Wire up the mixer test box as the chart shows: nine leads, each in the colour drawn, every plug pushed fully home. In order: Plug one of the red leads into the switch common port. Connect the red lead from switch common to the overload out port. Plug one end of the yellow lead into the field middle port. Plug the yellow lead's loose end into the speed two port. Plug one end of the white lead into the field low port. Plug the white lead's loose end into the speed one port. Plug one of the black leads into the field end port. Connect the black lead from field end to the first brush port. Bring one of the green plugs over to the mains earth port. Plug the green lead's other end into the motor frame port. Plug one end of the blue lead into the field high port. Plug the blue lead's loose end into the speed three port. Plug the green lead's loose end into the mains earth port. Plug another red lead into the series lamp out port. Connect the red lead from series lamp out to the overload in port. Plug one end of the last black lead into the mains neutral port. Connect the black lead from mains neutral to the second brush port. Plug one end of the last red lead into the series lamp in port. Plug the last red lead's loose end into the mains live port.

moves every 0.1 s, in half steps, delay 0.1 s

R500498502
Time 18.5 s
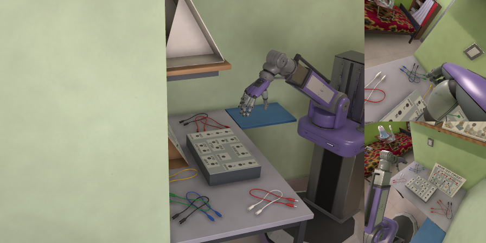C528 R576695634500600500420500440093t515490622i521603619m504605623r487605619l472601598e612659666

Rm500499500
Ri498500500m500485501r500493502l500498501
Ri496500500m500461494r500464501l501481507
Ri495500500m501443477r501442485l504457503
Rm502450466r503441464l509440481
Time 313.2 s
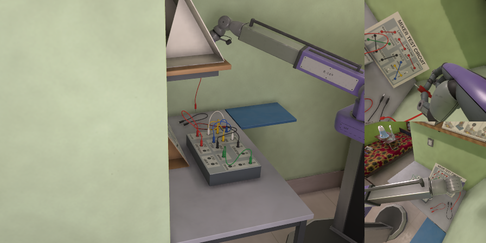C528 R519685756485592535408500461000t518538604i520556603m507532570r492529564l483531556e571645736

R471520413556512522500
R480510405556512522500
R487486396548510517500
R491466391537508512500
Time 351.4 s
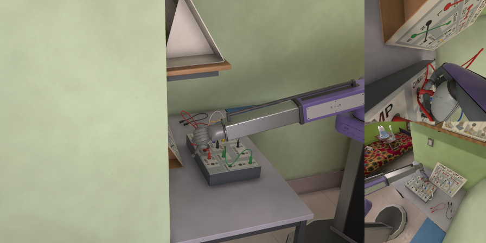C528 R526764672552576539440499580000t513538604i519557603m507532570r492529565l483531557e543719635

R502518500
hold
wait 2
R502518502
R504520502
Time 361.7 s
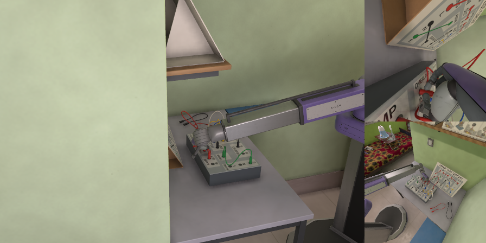C528 R526765672552576540440499580000t515538604i519557604m507532570r492529564l483531556e543720635

hold
R502506500
R502504500t505513493i503489492m500500503r500500503l500500502
R502502500t503501497i500501498m499502511r500499506l500500509
R500500500t503494500i499509501m499502510r499501509l500501511
R491486493t502491500i498511502r499502508l500501508
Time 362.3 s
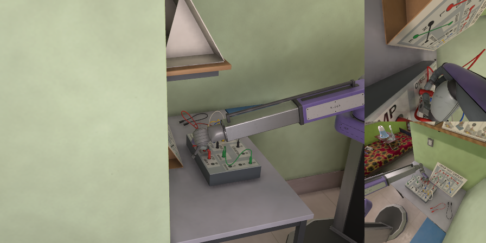C528 R525765672552576539440500580000t517535603i518562604m506534580r492529572l483531564e543720635

R481468486t502489502i499510502m500501503r499502507
R472448477t501492501i499504501m500501503r500502505l500501502
R468438475t501499501i500498500m500502506l500501505
R480438484498500502500t500505499i500496499m500502504r500501501l500500503
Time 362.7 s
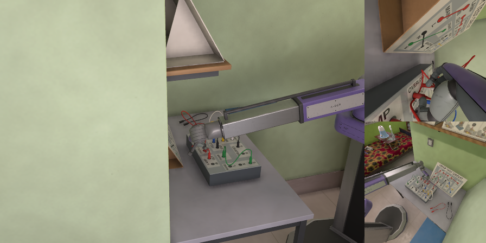C528 R519755667552576540440500580009t518527605i518567605m506535585r492531578l482532569e537712631

R492442497495500506500t500502500i500499500m500501503l500500503
R488440521489500513500t499501499i500499499
R473438543482500520500t500505497i501494497m500499499r500499497l500500499
R462448574477498528500t499500500i500499500m500500501r500500499l500500501
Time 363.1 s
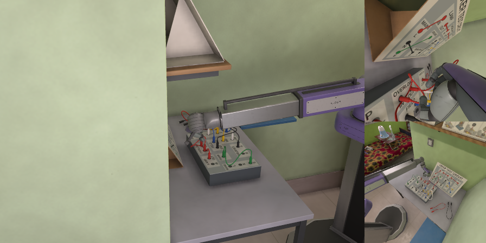C528 R516745671546582534440501580005t517530603i518564604m506536586r491532578l482532570e537699637

R460462596477498530500t500501500i500499500m500501501
R462474611477498532500t500499501i499502501
R466482615477498530500i500501501l500501501
R470490617477498530500
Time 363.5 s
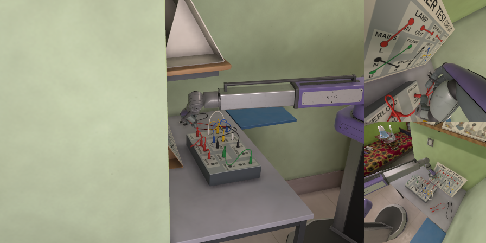C528 R506739694525595517438502579005t517531604i518565605m506536587r491532578l482532570e538689661

R472494616477498530500
R474496610477498530500
R480500598477500530500
R486504579479500526500
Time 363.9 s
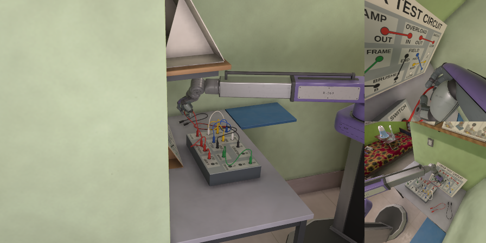C528 R500739714506600501438503578005t517531604i518565605m506536587r491532578l482532571e542687687

R492508557484500520500
R497506530
R501502510497500506500
hold
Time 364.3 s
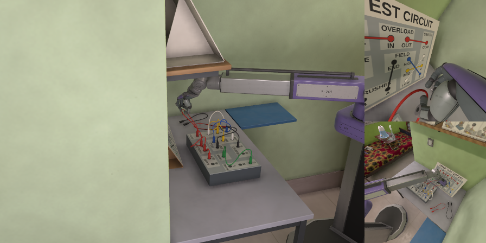C528 R499740720499600496437503578005t517530604i518565605m506537587r491532578l482532571e544689697

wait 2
R500498500
hold
R500498498
R500496498
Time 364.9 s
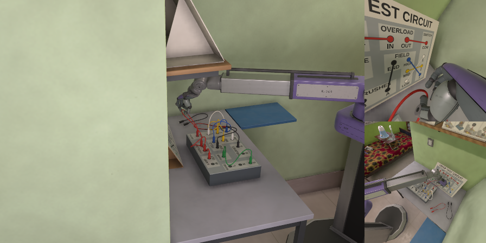C528 R499740720499600496437503578005t517530604i518565605m506537587r491532578l482532571e544689697

hold
hold
hold
B498498500
B491492500
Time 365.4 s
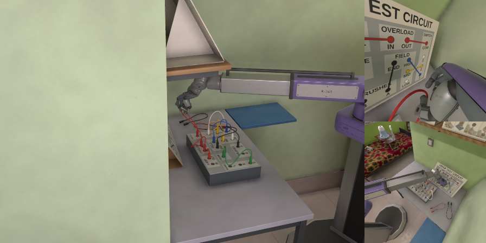C528 R499740720499600496437502578005t517530604i518565605m506537587r491532578l482532571e544689697

B482483500
B474475500
Rt500501500 B467468501
B461462501
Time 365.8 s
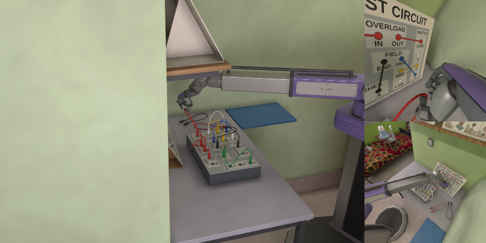C528 R501741731499600496437502578008t519527607i518565605m506537587r491532578l482532571e547689711

Rt498506495 B458460500
Rt494512490 B457459499
Rt489520486 B458460499
Rt485525482 B462464499
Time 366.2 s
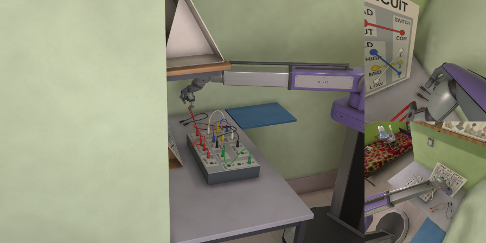C528 R505742752498600497437502577023t528513614i518565605m506537587r491532578l482532571e552690734

Rt487525481 B468469500
Rt487525480 B475476500
Rt488521482 B484485499
B493493500
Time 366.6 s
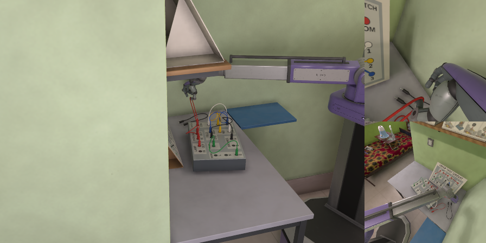C528 R508741773498600496437502578005t517530602i518565605m506537587r491532578l482532571e554690750

hold
hold
Rt498506495
Rt498504496
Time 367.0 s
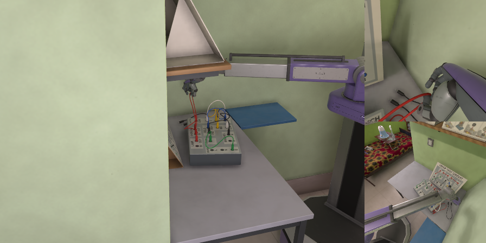C528 R507741773499600496437502578001t514534599i518565605m506537587r491532578l482532571e553689751

Rt499504497
Rt499503498
Rt499502498
Rt499501498
Rt499501498
Rt499501498
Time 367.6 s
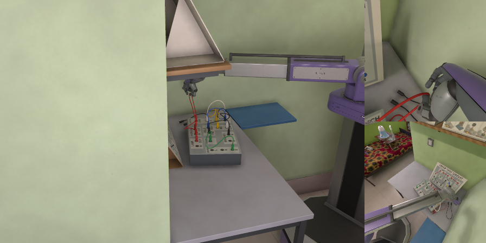C528 R507741773499600496437502578002t516533602i518565605m506537587r491532578l482532571e553689751

R502498500t499500499
hold
R504498500498500504500
R504502504495500508500t500500499
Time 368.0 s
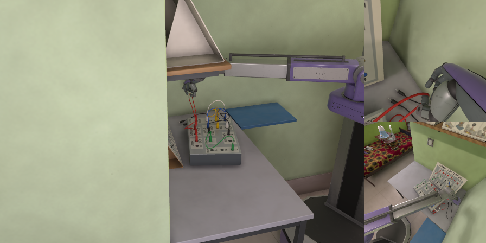C528 R508741773498600495437502578004t516532602i518565605m506537587r491532578l482532571e554689751

R504528504491500509500
R504558504491500509500
R506584505491500509500t500499500
R506594505491500509500t501499502
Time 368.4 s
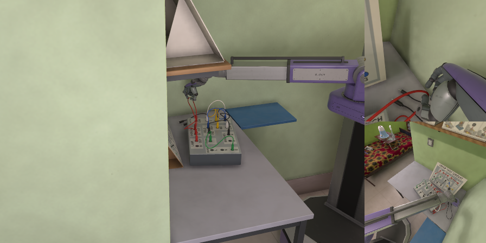C528 R508752774492599490437503577004t516532602i518565605m506537587r491532578l482532571e557699754

R506594505491500509500
R504586502491498509500
R504570500493498507500t501499501
R504552500495500506500
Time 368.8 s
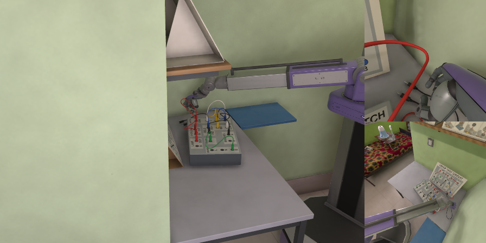C528 R508770774486598484436504577005t517531604i518565605m506537587r491532578l482532571e559716757

R504530500
R502512500
hold
hold
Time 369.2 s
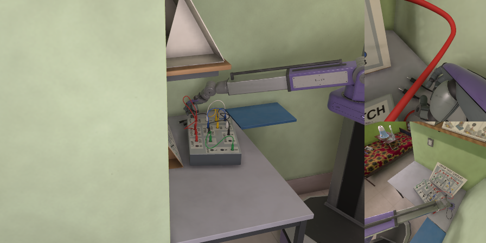C528 R508774774485597483436504577005t518530604i518565605m506537587r491532578l482532571e560720758

hold
hold
R502496498
hold
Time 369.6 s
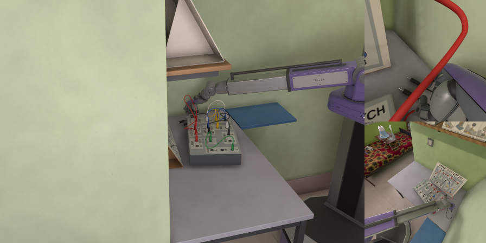C528 R508774774485597483436504577005t518530604i518565605m506537587r491532578l482532571e560720758

R502496500
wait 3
R495510491
R488522485
R480532480500498500500
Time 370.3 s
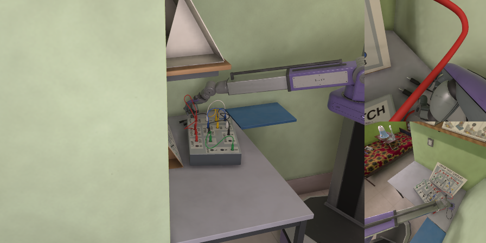C528 R507776774485597483436504577005t518530604i518565605m506537587r491532578l482532571e559722756

R476534479
R482536484
R493534491
R500524496
